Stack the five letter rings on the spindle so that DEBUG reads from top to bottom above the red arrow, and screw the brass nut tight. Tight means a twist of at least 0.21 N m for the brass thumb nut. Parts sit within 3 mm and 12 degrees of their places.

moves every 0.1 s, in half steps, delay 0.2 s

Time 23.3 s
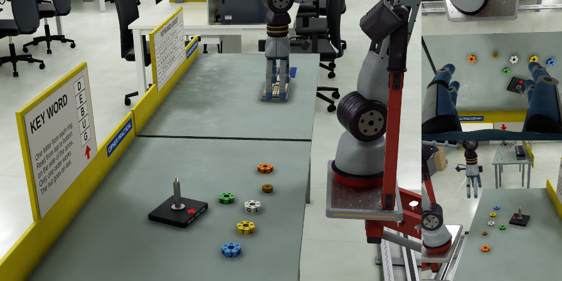C522 R540638691499600500483500402126t518426647i518574647m482574647r482426647e633565707

hold
B500502499
B500508495
B500517489
B500526483
B500535478
B499543473
B497551469
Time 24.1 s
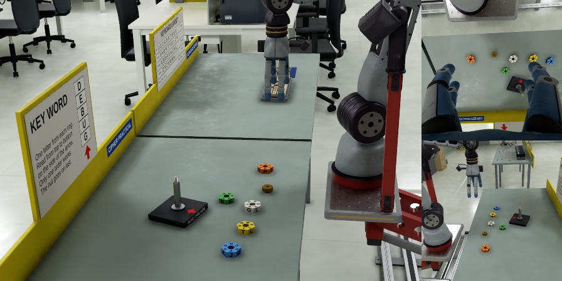C522 R539638689499600500481500402126t518426647i518574647m482574647r482426647e632565703

B496557465
B495563461
B493567458
B490571456
B488573454
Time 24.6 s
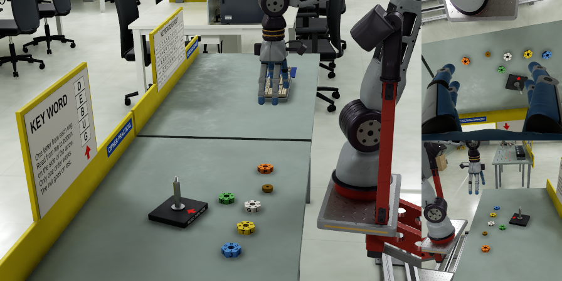C522 R536638678499600500469500405126t518426647i518574647m482574647r482426647e630565682

B485575453
B482575453
B480573454
B479570455
B477567456
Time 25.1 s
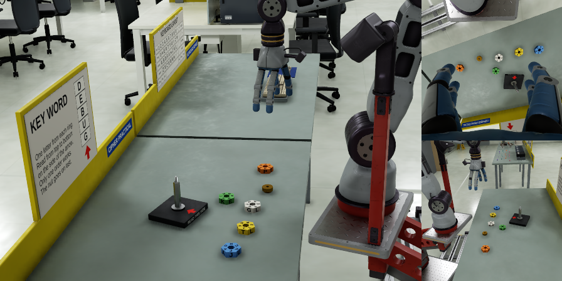C522 R534638663499600500455500411126t518426647i518574647m482574647r482426647e628565651

B476562459
B477557462
B478550466
B479543470
B482535475
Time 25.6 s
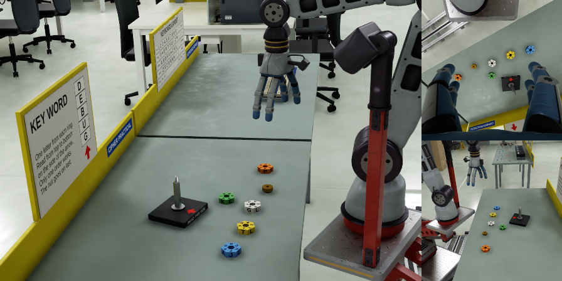C522 R536638647499600500442500419126t518426647i518574647m482574647r482426647e626565622

B485528480
B489520485
B493513490
hold
hold
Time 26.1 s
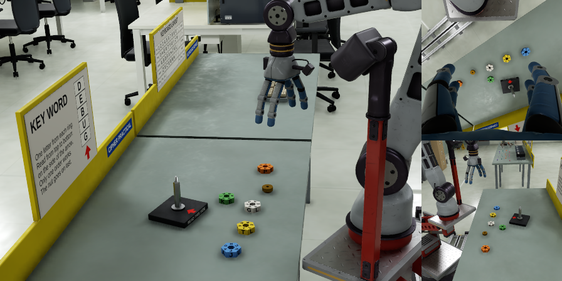C522 R538638638499600500435500424126t518426647i518574647m482574647r482426647e626565606

hold
hold
hold
R496510499500506500500t500502500i500498500m500498500r500502500
R492522497500512500500t500505500i500495500m500495500r500505500
R483544494500524500500t500509500i500492500m500492500r500508500
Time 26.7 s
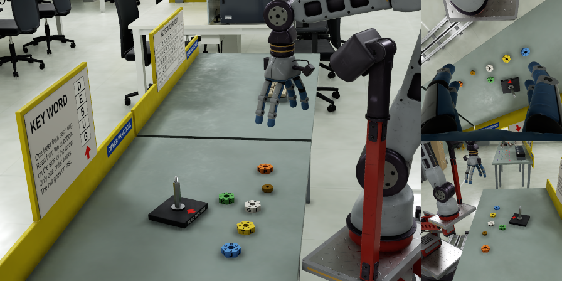C522 R538638638499600500435500424126t518426647i518574647m482574647r482426647e626565605

R475562494500534500500t500510500i500490500m500490500r500510500
R463584491500546500500t500510500i500489500m500489500r500511500
R459598490500556500500t500507500i500489500m500489500r500511500
R456608487500560500500t500506500i500489500m500489500r500511500
R456608487500562500500t500505500i500489500m500489500r500511500
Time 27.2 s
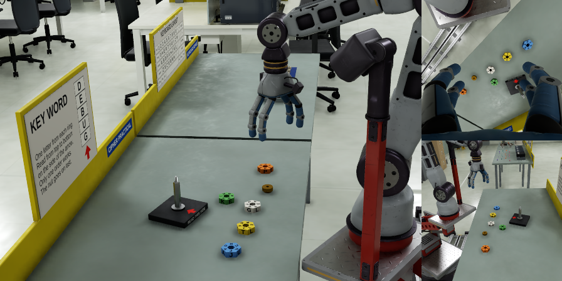C522 R533650636500600500419500441108t518438647i518562647m482562647r482438647e620564608

R456608487501562501500t500506500i500489500m500489500r500511500
R456608487501562501500t500507500i500489500m500489500r500511500
R456608487501560501500t500508500i500489500m500489500r500511500
R456604490499558501500t500508500i500496500m500496500r500504500
R462592490499552501500t500509500i500495500m500495500r500505500
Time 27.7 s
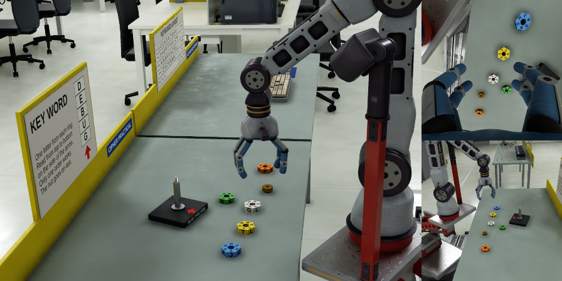C522 R522677633501600501400501491082t518448647i518545647m482545647r482455647e597561615

R468578493500544503500t500509500i500496500m500496500r500504500
R477554494501532501500t500499500i500498500m500498500r500502500
R486534497501520501500t500506499i500485498m500485498r500515498
R494514497t500501500i500499500m500499500r500501500
R499506499499502501500t500505500i500501500m500501500r500499500
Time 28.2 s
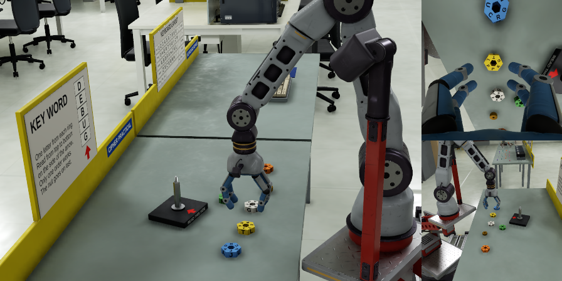C522 R513698631500600500405500530062t518460647i518538647m482538647r482462647e573565620

Rt500502500
hold
hold
hold
hold
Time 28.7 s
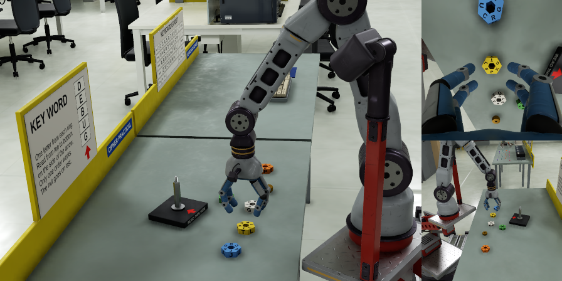C522 R512701631500600500407500536057t518463647i518536647m482536647r482464647e571565620

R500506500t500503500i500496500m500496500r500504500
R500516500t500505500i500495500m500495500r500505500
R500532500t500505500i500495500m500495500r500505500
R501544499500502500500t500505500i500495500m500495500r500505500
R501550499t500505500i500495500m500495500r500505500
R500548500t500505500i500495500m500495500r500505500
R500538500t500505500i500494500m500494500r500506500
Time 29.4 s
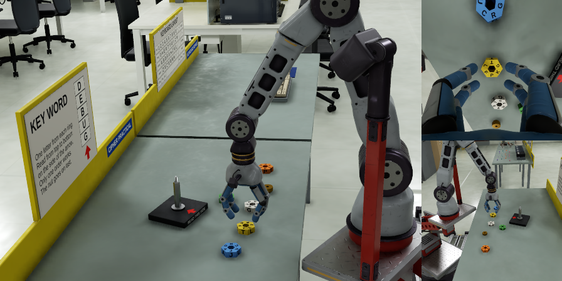C522 R512705631500600500407500536048t518468647i518532647m482532647r482468647e565567621

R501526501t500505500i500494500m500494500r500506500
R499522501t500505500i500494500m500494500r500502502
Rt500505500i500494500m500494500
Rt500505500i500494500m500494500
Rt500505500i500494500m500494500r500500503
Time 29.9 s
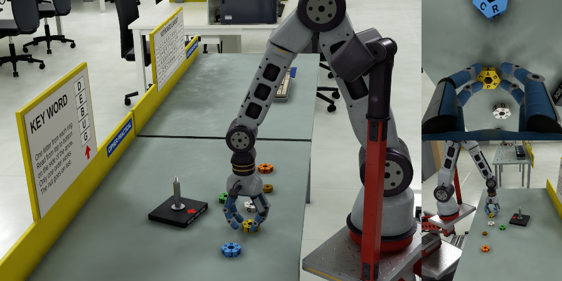C522 R513713630502600500407501537033t518476647i518524647m482524647r482475644e559569622

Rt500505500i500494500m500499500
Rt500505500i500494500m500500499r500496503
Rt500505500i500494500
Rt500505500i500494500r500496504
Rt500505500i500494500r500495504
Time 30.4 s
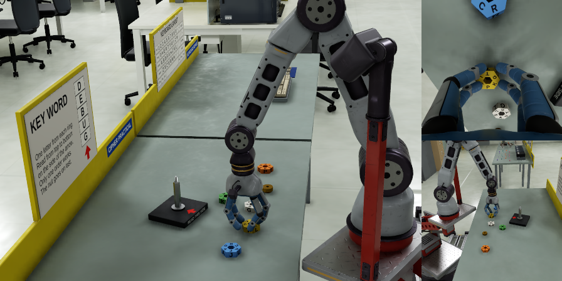C522 R512713630502600500407502537015t518484647i518515647m482520647r482474643e559569622

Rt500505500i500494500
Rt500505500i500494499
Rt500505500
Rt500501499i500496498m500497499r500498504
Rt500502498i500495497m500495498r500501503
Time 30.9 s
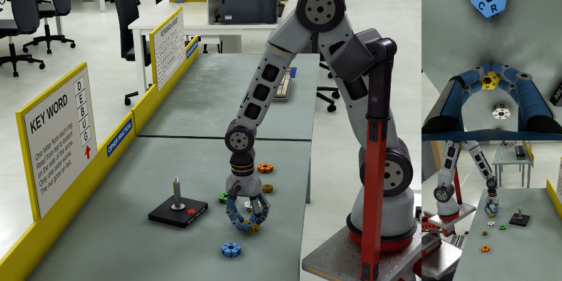C522 R512713630502600500407502537000t518492647i518507647m482520646r482473642e559569622

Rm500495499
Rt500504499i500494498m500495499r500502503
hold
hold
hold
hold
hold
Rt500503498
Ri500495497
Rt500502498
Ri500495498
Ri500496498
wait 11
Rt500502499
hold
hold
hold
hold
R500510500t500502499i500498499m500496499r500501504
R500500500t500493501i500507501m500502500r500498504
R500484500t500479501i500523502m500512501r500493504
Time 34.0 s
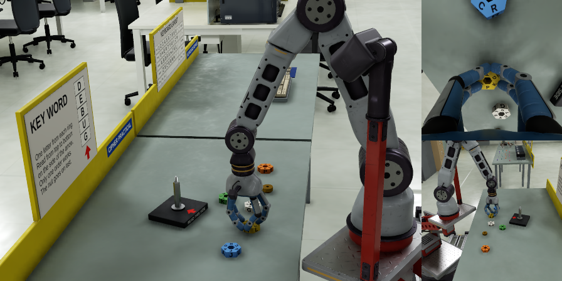C522 R512713630502600500407502537000t518492646i518505646m482518646r482473642e559569622

R501466501t500472501i500531501m500518501r500490503
R508452506t500478500i500526500m500516501
R514454509
R517468509
R515484507
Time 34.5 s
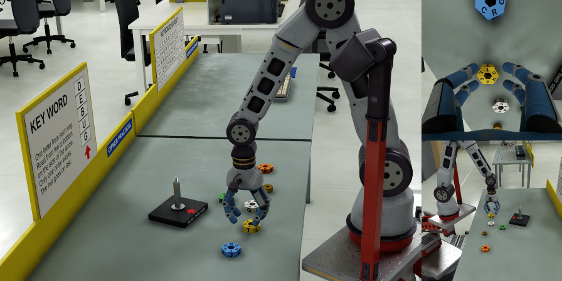C522 R513707631500600500407500536049t518466647i518531647m482532647r482465647e566567621

R508494506t500501500
hold
Ri500499500
hold
hold
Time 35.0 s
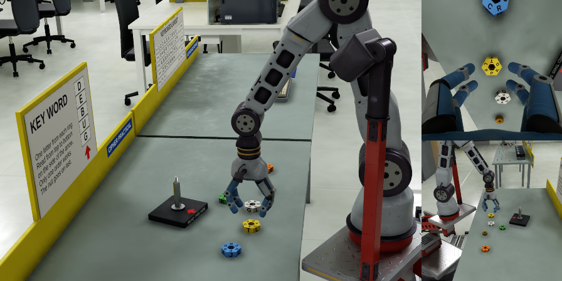C522 R516702632500600500407500536058t518463647i518537647m482536647r482464647e572565620

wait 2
R500512500t500504500i500496500m500496500r500504500
R501524501t500505500i500495500m500495500r500505500
R501544501500502500500t500505500i500495500m500495500r500505500
R503556500500504500500t500505500i500494500m500494500r500506500
R501552499t500506500i500494500m500494500r500506500
R503536500t500506500i500494500m500494500r500506500
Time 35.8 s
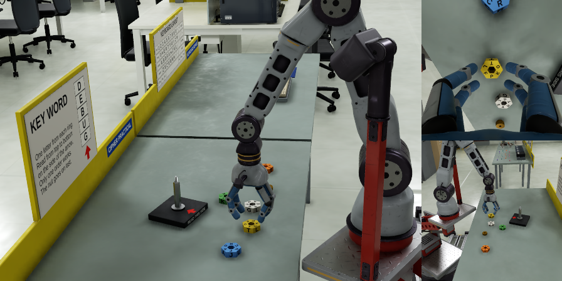C522 R516708633500600500407500537048t518468647i518532647m482531647r482468647e568566621

R500518500t500506500i500494500m500494500r500506500
Rt500506500i500494500m500494500r500506500
Rt500506500i500494500m500494500r500506500
Rt500506500i500494500m500494500r500506500
Rt500502499i500497499m500497499r500503499
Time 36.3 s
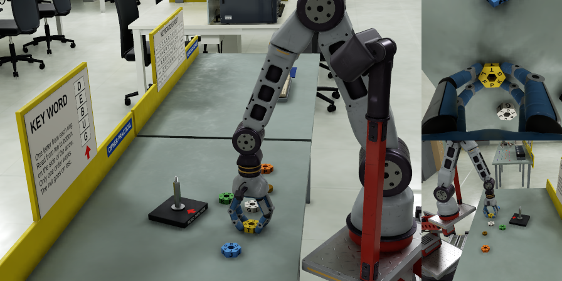C522 R516715632500600500408500538031t518477647i518524647m482523647r482477647e559569623

Rt500507497i500490496m500490496r500510496
Rt500512495i500482493m500482493r500517493
Rt500515495i500478492m500478492r500521492
Ri500479492m500479492
Rt500514495
hold
R500494500
R499486501
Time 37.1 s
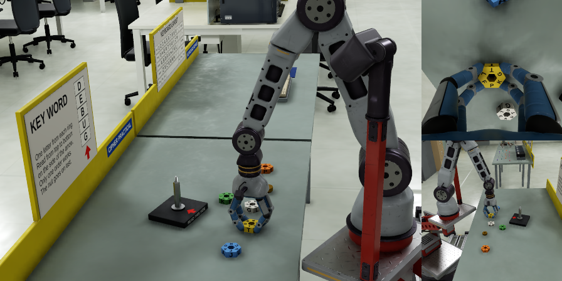C522 R516715632500600500408500538026t519479646i518521646m482521646r482480646e559569623

R494468503500492500500
R486450505500478500500
R472438511500458500500
R455436519500436500500
R443442525500420500500
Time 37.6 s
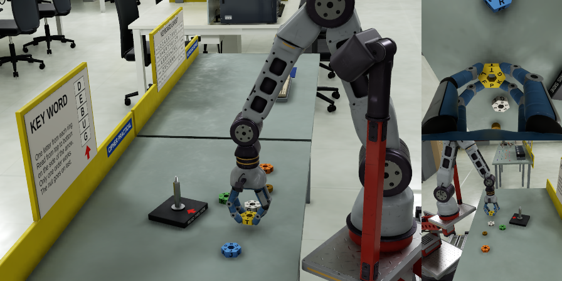C522 R515709633500600500405500532026t519479646i518521646m482521646r482479646e565567622

R439450526500412500500
R439458523500410500500
R442462523500410500500
R442462523500412500500
R445464523500412500500
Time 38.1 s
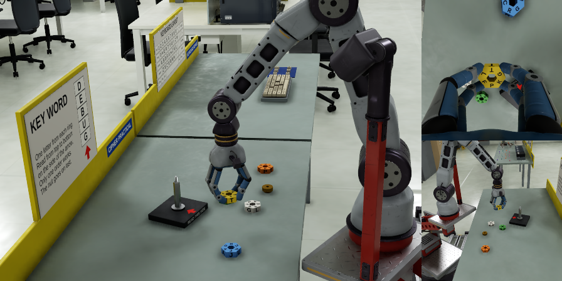C522 R500694639500600500409500460026t519479646i518521646m482521646r482480646e567566622

R445464521499410499500
R445464523500410500500
R442466523500412500500
R440468525500412500500
R435472525500412500500
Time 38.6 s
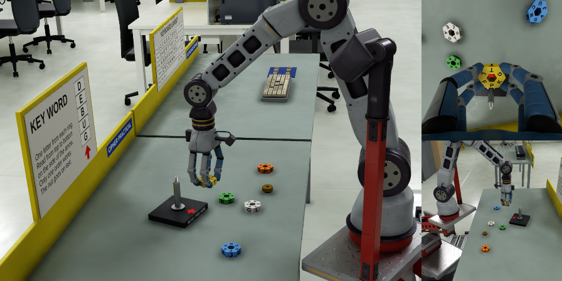C522 R486685645500600500463500407026t519479646i518521646m482520646r482480646e561569625

R430476529499412501500
R430482529499418501500
R433490529500430500500
R445494521500448500500
R460500516500466500500
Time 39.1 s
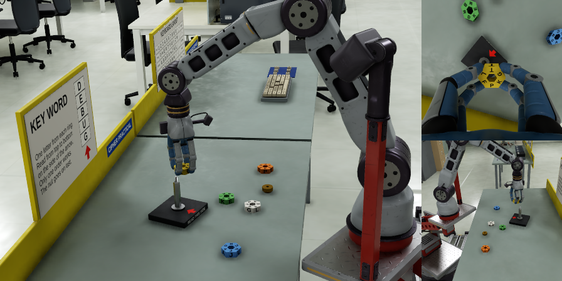C522 R471679651500600500529500404026t519479646i518521646m482520646r482480646e552573628

R479500510500482500500
R490500504
hold
R501500499500500503500
hold
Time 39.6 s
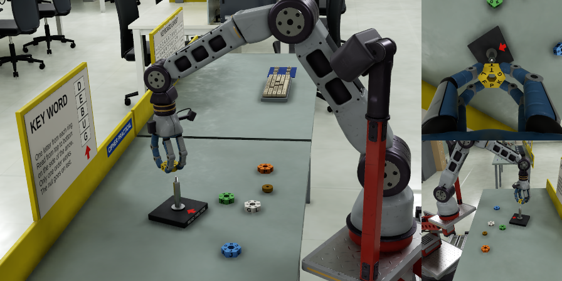C522 R462678654501600500554500416026t519479646i518521646m482520646r482480646e544578630

R500500500
hold
hold
hold
R506506503
R511514506t499514495i501480493m501480493r501519493
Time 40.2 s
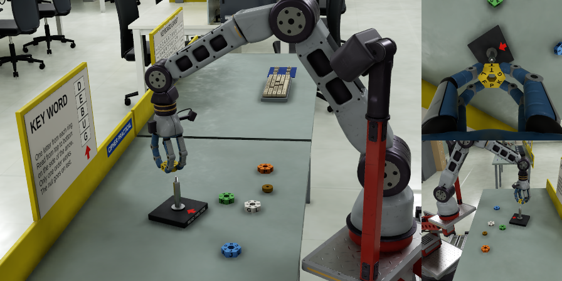C522 R462678654500600500554500416026t519479646i518521646m482520646r482480646e545577630

R514530509500502500500
R515540510500504500500
R510544507
R506538503
R501538499
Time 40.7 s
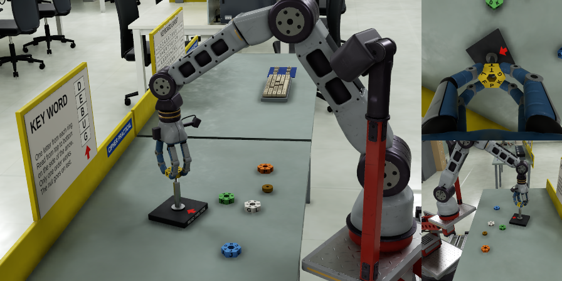C522 R465685656500600500553500415026t519479646i518521646m482521646r482480646e545578631

R500538500
R500552500
R500566500
R500570500
R500566500
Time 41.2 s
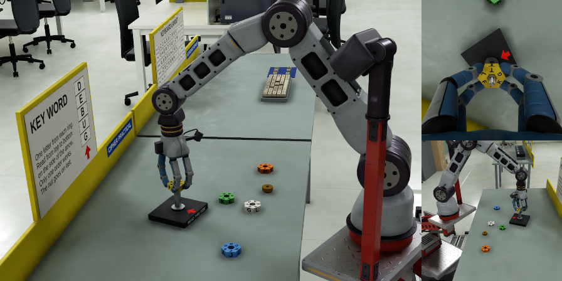C522 R465696656500600500553500415026t519479646i518521646m482521646r482480646e541580633

R500548500i501480493m501480493r501519493
R500532500i501480493m501480493r501519493
R500514500i501480493m501480493r501519493
Ri501480493m501480493r501519493
Ri501480492m501480492r501519493
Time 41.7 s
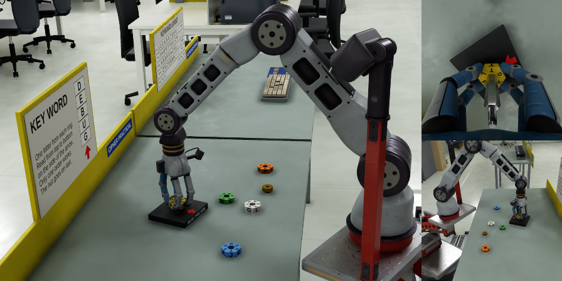C522 R465708656500600500553500415026t519479646i518521646m482521646r482480646e535585635

Ri501480492m501480492r501519493
Ri501480492m501480492r501519493
Rt500507498i501490497m501490497r501510497
R500500500t500501500i500500501m500500501r500501500
Rt500499500i500501500m500501500r500499500
hold
Rt500499499i500500499m500500499r500499499
Rt500499500i500501500m500501500r500499500
Rt500495500i500505500m500505500r500495500
Rt500490500i500509500m500510500r500491500
R500496500t500488500i500511500m500512500r500488500
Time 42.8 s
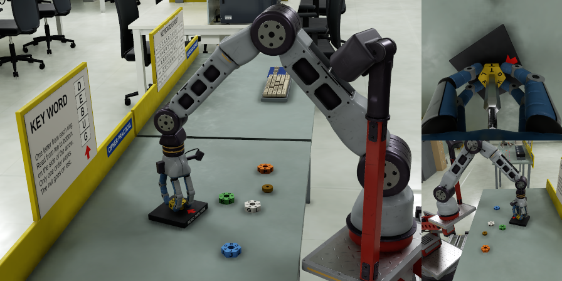C522 R465709656500600500553500415032t519477646i518524647m482523647r482477646e534585635

R500488500t500491500i500509500m500510500r500490500
R500472500
R499450499
R499426499m500501500
R499402499
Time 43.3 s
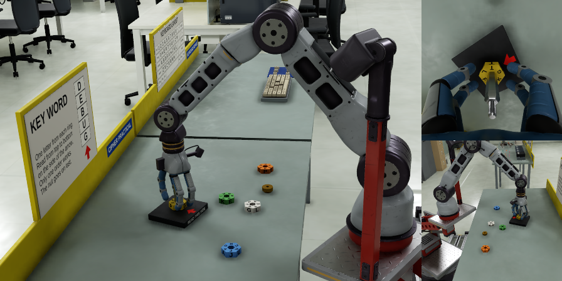C522 R465705656500600500553500415056t519464646i518536647m482536647r482465646e536584634

R504394493501502499500
R522408468500516497500
R540436441499532499500
R556480420500546500500
R562514409500554500500
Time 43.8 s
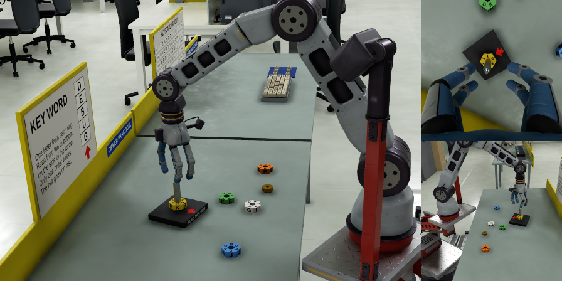C522 R468683652500600500547500412057t519464647i518536647m482536647r482464646e546576630

R565540406499558499500
R565544406500562500500
R563550407500564500500
R562548409500564500500
R562550412499562499500
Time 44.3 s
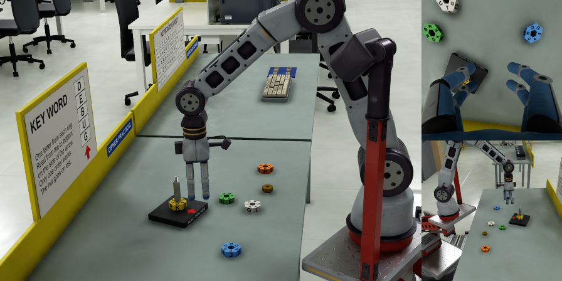C522 R483688629500600501500501400057t519464647i518536647m482536647r482464646e558570621

R560546413499558499500
R553544423499546499500
R543536435500534500500
R530524457500522500500
R519514473500512500500
